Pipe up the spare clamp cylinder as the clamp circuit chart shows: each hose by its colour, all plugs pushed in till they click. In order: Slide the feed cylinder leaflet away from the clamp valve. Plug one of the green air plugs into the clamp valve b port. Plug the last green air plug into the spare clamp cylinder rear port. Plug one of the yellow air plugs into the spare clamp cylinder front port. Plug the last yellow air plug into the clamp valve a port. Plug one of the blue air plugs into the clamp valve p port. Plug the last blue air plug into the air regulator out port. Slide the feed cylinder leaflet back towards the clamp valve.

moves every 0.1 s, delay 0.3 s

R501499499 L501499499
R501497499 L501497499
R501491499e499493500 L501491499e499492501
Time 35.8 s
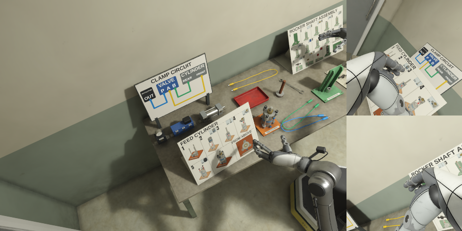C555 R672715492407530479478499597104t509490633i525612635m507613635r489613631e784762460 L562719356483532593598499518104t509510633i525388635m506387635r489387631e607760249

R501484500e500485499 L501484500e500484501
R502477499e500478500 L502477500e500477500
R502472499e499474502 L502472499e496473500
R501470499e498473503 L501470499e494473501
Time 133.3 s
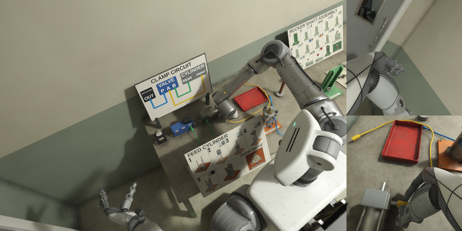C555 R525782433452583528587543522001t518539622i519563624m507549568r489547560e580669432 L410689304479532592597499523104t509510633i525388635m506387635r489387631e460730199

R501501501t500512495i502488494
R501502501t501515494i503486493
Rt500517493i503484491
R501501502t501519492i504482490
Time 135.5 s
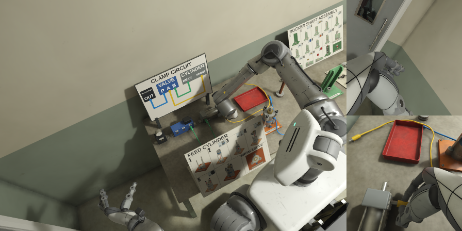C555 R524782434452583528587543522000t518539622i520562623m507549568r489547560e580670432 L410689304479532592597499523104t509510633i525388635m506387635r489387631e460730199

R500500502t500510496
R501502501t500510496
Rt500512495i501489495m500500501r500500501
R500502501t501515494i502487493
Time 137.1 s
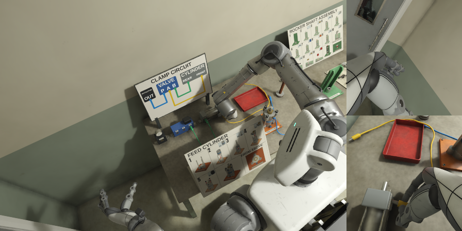C555 R524783434452583528587543523000t518539622i519562623m507549567r489547559e580671432 L410689303479532592597499523104t509510633i525388635m506387635r489387631e460730199

R500496503t503522489
R501497503t503522489i504482490
R501498503t503522489
Rt503522489
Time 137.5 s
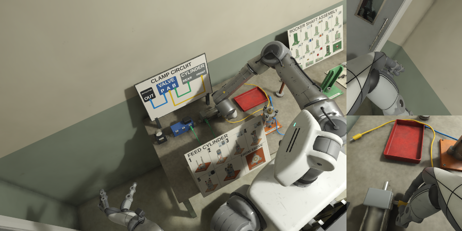C555 R524783434452583528587543523000t518539622i519561623m507549568r489547560e580671432 L410689303479532592597499523104t509510633i525388635m506387635r489387631e460730199

Rt503522489
Rt503522489
R501499502t503522489
R500499505t503522489
R499499507t503522489
R498499509t503522489
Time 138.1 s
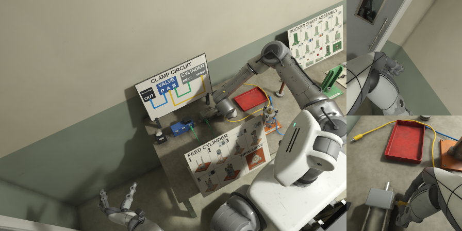C555 R523782435452583528587543523000t518539622i519562623m507549568r489547560e580670432 L410689303479532592597499523104t509510633i525388635m506387635r489387631e460730199

R497499510t503522489
R497499511t503522489
R497499511t502521490i504480488
R497500509t502521491
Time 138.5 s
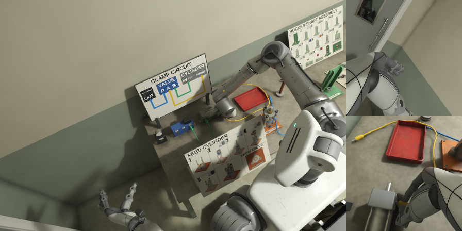C555 R523782436452583528587543522000t518539622i519562623m507549568r489547560e580671432 L410689303479532592597499523104t509510633i525388635m506387635r489387631e460730199

R498500506t502521491
R500500502t502521491
R502499499t502521490
Rt502521490
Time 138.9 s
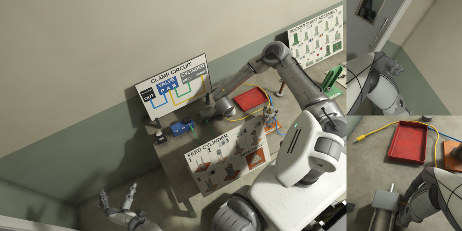C555 R523782438452583528587543522000t518539622i519562623m507549568r489547560e580671432 L410689303479532592597499523104t509510633i525388635m506387635r489387631e460730199

Rt502520491i503481489
Rt502514494i502486492m500500499r500500499
Rt501510496i501490495
Rt501513495i502488494
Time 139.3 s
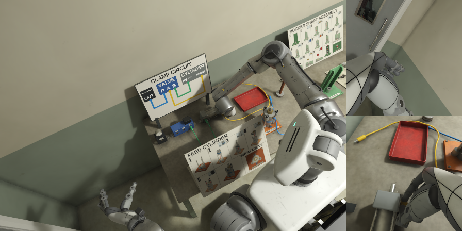C555 R522782438452583528587543523000t518539622i520562623m507549568r489547560e580671432 L410689304479532592597499523104t509510633i525388635m506387635r489387631e460730199

Rt501512495
R501500498t501510496i501491495
Rt501509496e497498499
Rt501510496i501490495m500500501r500500501
Rt501513495i502488494
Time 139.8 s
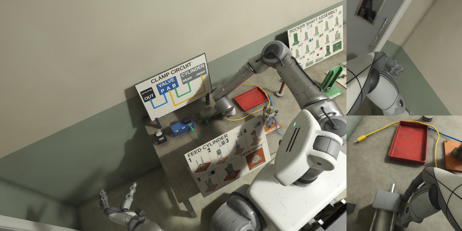C555 R522782438452583528587543522000t518539622i519562623m507549567r489547559e580671432 L410689304479532592597499523104t509510633i525388635m506387635r489387631e460730199

Rt502515494i503486493
Rt502518492i503483490
Rt502521491i504481489
R501499499t502515493i501484491
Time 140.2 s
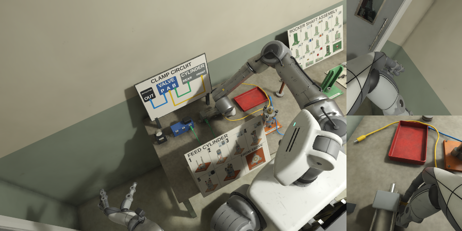C555 R522782438452583528587543523000t518539622i519562623m507549568r489547560e580670432 L410689304479532592597499523104t509510633i525388635m506387635r489387631e460730199

Rt501511496i497488494m500500499r500500499
Ri499489494
Rt502511495i497488493
Rt502510496i500490495
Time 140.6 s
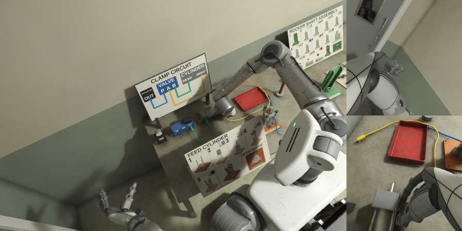C555 R523782438452583528587543522000t518540622i525562624m507549568r489547560e580670432 L410689303479532592597499523104t509510633i525388635m506387635r489387631e460730199

Rt503512494i501487493m500500501r500500501
Rt502511495i501489494
Rt501504498i501496498m500499500r500499500
R502499500t500500501i501500500m500500499r500500499
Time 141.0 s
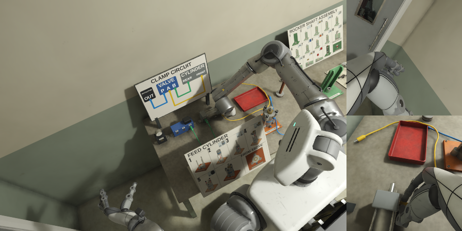C555 R522782438452583528587543523000t518540622i520562623m507549567r489547559e580670432 L410689304479532592597499523104t509510633i525388635m506387635r489387631e460730199

Rt500499500i501501500
Rt500499500i500501500
Rt500499500i500501500
R501499500t500497500i500503500
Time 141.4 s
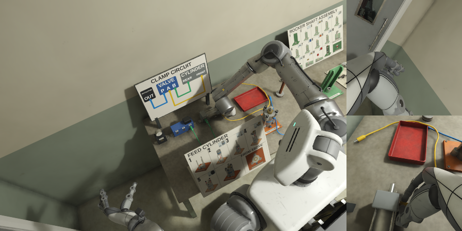C555 R523782438452583528587543523001t518539622i520563623m507549567r489547559e580670432 L410689303479532592597499523104t509510633i525388635m506387635r489387631e460730199

R503496500t499493500i499507500m500499503r500499503
R505492500t499493500i498508500m500499506r500497506
R507487499i498504500m500499506r500497508
R508484498500500499500m500500506r500498507
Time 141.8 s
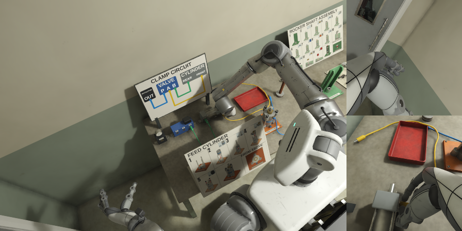C555 R523782438452583528587543522004t517537622i520565623m507549567r489547559e580670432 L410689304479532592597499523104t509510633i525388635m506387635r489387631e460730199

R509479495501500498500i499499500m500500506r500499506
R509475491501500496500m500500506
R509474488502501494500m500499505
R508475488502501494500m500500502r500500501
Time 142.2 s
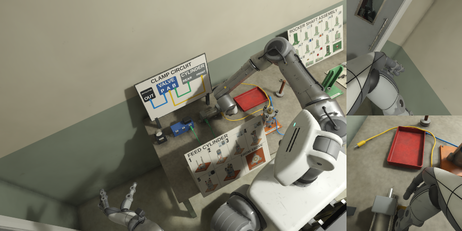C555 R525777438453583528588542523012t516531622i518571623m507548574r489544568e583666432 L410689303479532592597499523104t509510633i525388635m506387635r489387631e460730199

R506484491501500496500m500500501
R503493497
hold
hold
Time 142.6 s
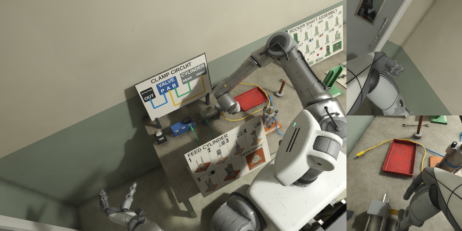C555 R528767433459586531591535523012t516531622i518571624m507547580r489543571e583659431 L410689303479532592597499523104t509510633i525388635m506387635r489387631e460730199

hold
hold
R499509502501497503500
R496519506501495505500
R495525509501494507500e498516503
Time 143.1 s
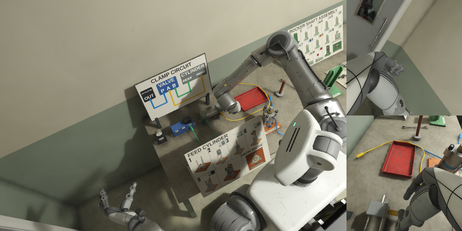C555 R529766433459586530591535523012t516531622i518571624m507547580r489543571e583658430 L410689304479532592597499523104t509510633i525388635m506387635r489387631e460730199

R495525508501494507500
R495521505501495506500
R496517502501496504500
R497513500501496502500
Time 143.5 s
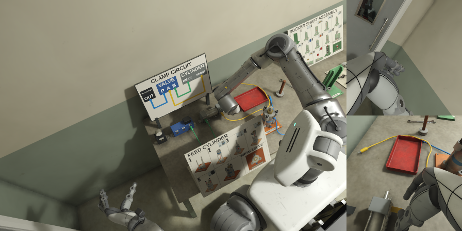C555 R526772435453583529587539528012t516531622i518571624m507547580r489543571e582662431 L410689303479532592597499523104t509510633i525388635m506387635r489387631e460730199

R498511498501497501500
R498509498502498501500
R499507498501498501500
hold
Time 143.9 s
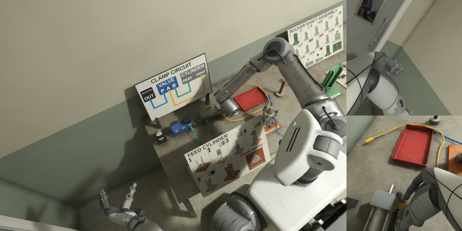C555 R524780436446580527583544535012t516531622i518571624m507547580r489543571e582667432 L410689303479532592597499523104t509510633i525388635m506387635r489387631e460730199

hold
R501499500
hold
hold
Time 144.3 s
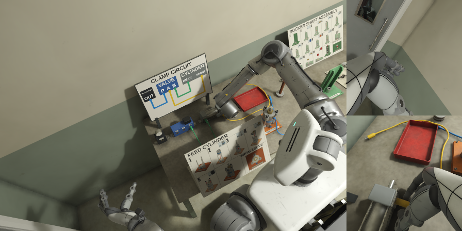C555 R523783436445579526581544538012t516531622i518571624m507547580r489543571e580670432 L410689303479532592597499523104t509510633i525388635m506387635r489387631e460730199

hold
Rt500504500i500497500
Rt501505500i501495500
Rt501505500
Rt501505500i501495500
Rt501505500i499500500
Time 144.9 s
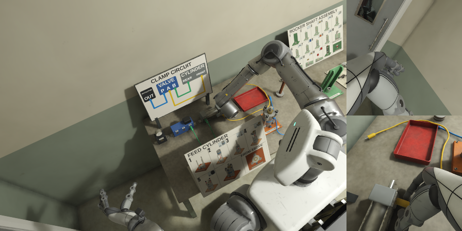C555 R523783436445579526581544538010t517532622i518569624m507547580r489543571e580670432 L410689303479532592597499523104t509510633i525388635m506387635r489387631e460730199

Rt501505500
Rt501502500i500501500
Rt501507497i502490496m500500499r500500499
Rt501515493i503481491m500500496r500500497
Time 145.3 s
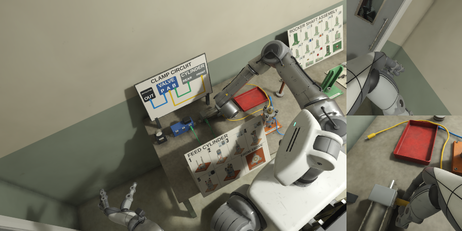C555 R523783436445579526581544537003t518538623i518567624m507547580r489543571e580670432 L410689304479532592597499523104t509510633i525388635m506387635r489387631e460730199

Rt502522490i504476487
Rt502521490m500500497r500500497
Rt502522490m500500497r500500497
Rt502521491m500500497r500500497
Rt502521491m500500497r500500497
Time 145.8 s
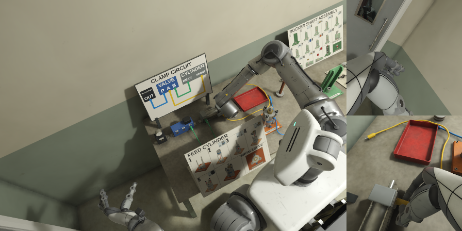C555 R523783436445579526581544537000t518540622i519564623m507548577r489543569e580670432 L410689304479532592597499523104t509510633i525388635m506387635r489387631e460730199

Rt502520491m500500497r500501497
R500499501t502520490m500500497r500501497
R499499503t502520490m500500497r500501497
R498499505501500500500t502520491m500500497r500501498
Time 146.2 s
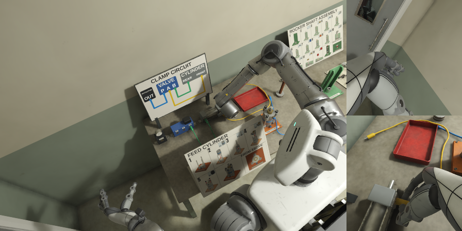C555 R523783436445579526582544537000t518541622i521565623m507548573r489543565e580670432 L410689304479532592597499523104t509510633i525388635m506387635r489387631e460730199

R498499506t502520491m500501498
R497499508t502520491m500501498r500502499
R496499509t502520491
R496499509t502521491
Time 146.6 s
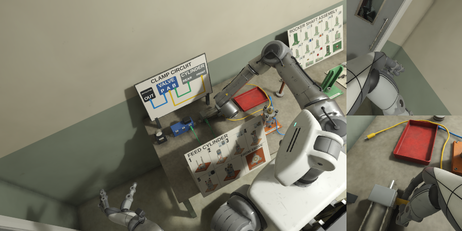C555 R523783436445579526582544537000t518541621i521564623m507548569r489545561e580670432 L410689303479532592597499523104t509510633i525388635m506387635r489387631e460730199

Rt502521491
R497499507t502521491
R499499505t502521491
R499499503t502521491
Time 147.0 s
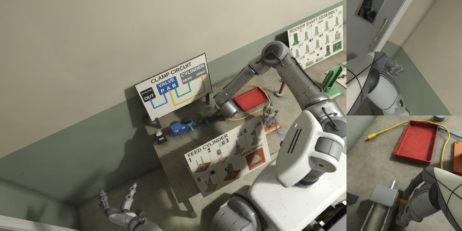C555 R522783437445579527582544537000t518541621i521564623m507549567r489547561e580670432 L410689303479532592597499523104t509510633i525388635m506387635r489387631e460730199

Rt502521491
R499499504t502521491
Rt502521491
Rt502521491
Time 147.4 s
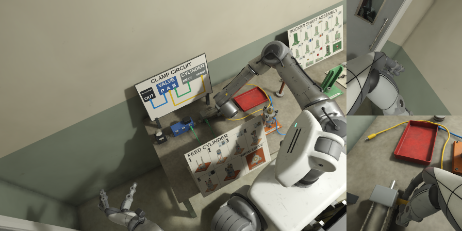C555 R523783436445579527582544537000t518541621i521564623m507549567r489547561e580670432 L410689303479532592597499523104t509510633i525388635m506387635r489387631e460730199

R500499503t502521490
R501499500t502521490
R502499498t502521490
Rt502521491
Rt502521491
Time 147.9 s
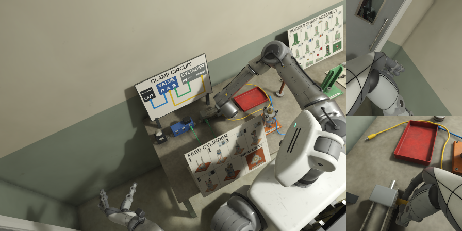C555 R523783436445579527582544537000t518541621i521564623m507549567r489547561e580670432 L410689303479532592597499523104t509510633i525388635m506387635r489387631e460730199

Rt502521491
Rt502521490
Rt501511496i500488495
R501499500t500499500i500499500
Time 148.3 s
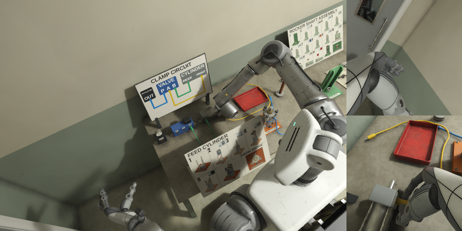C555 R523783436445579527582544537000t518541622i521564623m507549567r489547561e580670432 L410689304479532592597499523104t509510633i525388635m506387635r489387631e460730199

Ri501500500
Ri501500500
Rt500500499i500500499
Rt500499499i500501499
R502498500t499495500i500504499m500500501
R503494501t499491500i499507499m500499506r500498505
R505489501t499493501i498505500r500499506
R508486500i497501500m500500506r500499506
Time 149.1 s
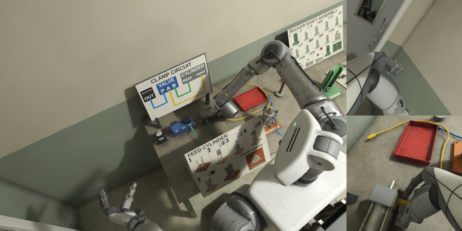C555 R523783436445579527582544538003t518539622i521567624m507549567r489547561e580670432 L410689303479532592597499523104t509510633i525388635m506387635r489387631e460730199

R510482497501500499500m500500506r500499506
R511477494502500497500m500500506e502480497
R511473491503500495500m500499505r500499503e497477495
R511473489503500494500e496478494
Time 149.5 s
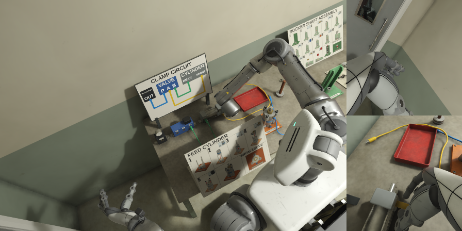C555 R524780436445579527582544538013t516531622i519573623m507548573r489545566e582667432 L410689303479532592597499523104t509510633i525388635m506387635r489387631e460730199

R510480491502501495500
R506490496r500500501
R503497499500500499500
hold
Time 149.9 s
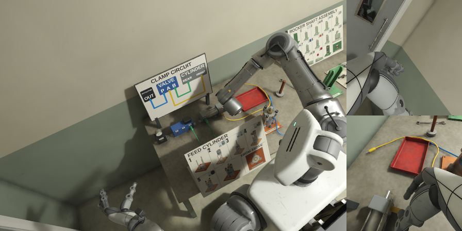C555 R528770433450581529584538539012t516531622i518571623m507547580r489544571e583658431 L410689303479532592597499523104t509510633i525388635m506387635r489387631e460730199

R501500500
B501504501
B504516505
B507530509
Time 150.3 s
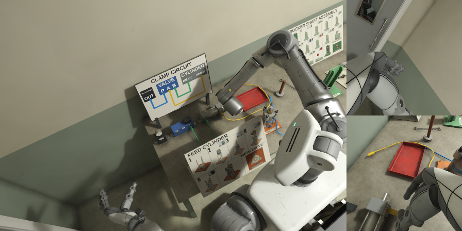C555 R530767432452582530585535539012t516531622i518571623m507547580r489544572e583656430 L410689304479532592597499523104t509510633i525388635m506387635r489387631e460730199

B508539512
B508538512
B506528509
hold
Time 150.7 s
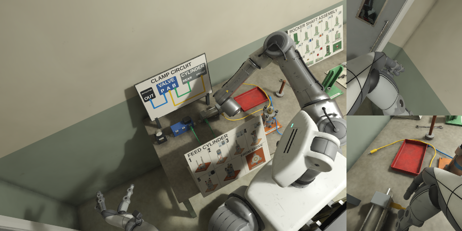C555 R523767430451582529584536540012t516531622i518571623m507547580r489544572e575656428 L406688300477532592597500524104t509510633i525388635m506387635r489387631e455730196

hold
hold
hold
hold
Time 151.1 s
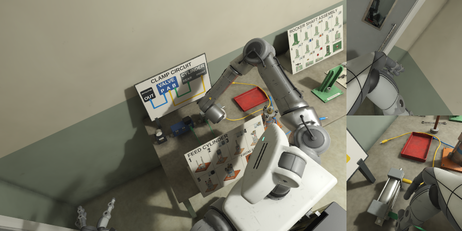C555 R506767424451583528584535542012t516531622i518571623m507547580r489544572e561656424 L391690290475532592596499526104t509510633i525388635m506387635r489387631e447730189

hold
hold
hold
hold
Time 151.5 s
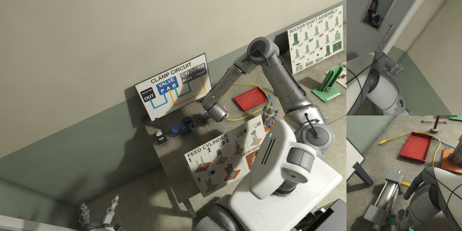C555 R508767425451582528583536542012t516531622i518571623m507547580r489544572e561656424 L393689292475532591596500526104t509510633i525388635m506387635r489387631e447730189

hold
R504486510500499500500t500499500
R507471521501498499500
R510463532501495499500
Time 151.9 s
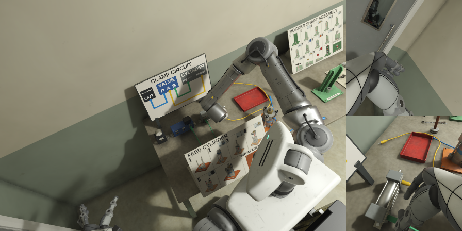C555 R508767425451582528583536542012t516531622i518571623m507547580r489544572e561656424 L393689291475532591596500526104t509510633i525388635m506387635r489387631e447730189

R512463537502493498500
R513465543503490497500
R514469545504487496500e533480495
R516475548505486496500
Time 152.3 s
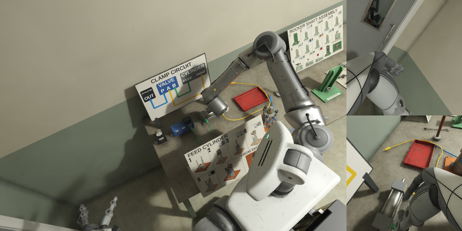C555 R510758432451583527582534546013t516530622i518571623m507547580r489544572e570649424 L393689291475532591596499526104t509510633i525388635m506387635r489387631e447730189

R519479549506485496500
R523485548507483496500e541503500
R527490548508482496500e544510501
R531498547508482497500e541512500
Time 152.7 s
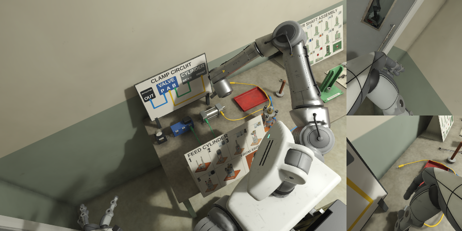C555 R516746450451584523575527561013t516530622i518571623m507547580r489544572e585641422 L393689291475532591596499526104t509510633i525388635m506387635r489387631e447730189

R532503546508482498500e536511498
R534511542508483498500e537520499
R536517539508484498500e535524500
R538524536507486499500e526523501
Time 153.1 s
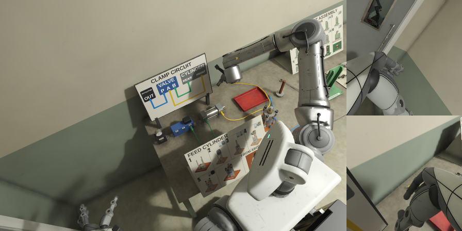C555 R526742470451585518559517579013t516530622i518571623m507547580r489544572e602643421 L393689291475532591596499526104t509510633i525388635m506387635r489387631e447730189

R536529533506487500500
R534535528505489500500
R531538525505491500500
R528541522504493500500
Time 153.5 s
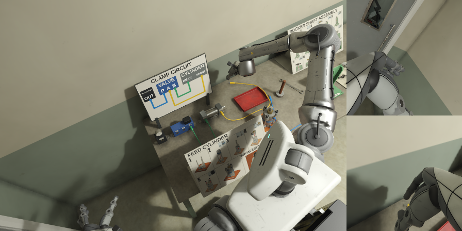C555 R540748486450585515539506592013t516530622i518571623m507547580r489544572e615651421 L393689291475532591596499526104t509510633i525388635m506387635r489387631e447730189

R525543519502496501500
R520541514
R514534510
R507520505
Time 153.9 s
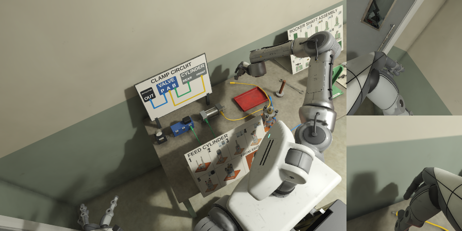C555 R553763497448585513526501597013t516530622i518571623m507547580r489544572e618661423 L393689291475532591596499526104t509510633i525388635m506387635r489387631e447730189

hold
R500500499501500500500
hold
hold
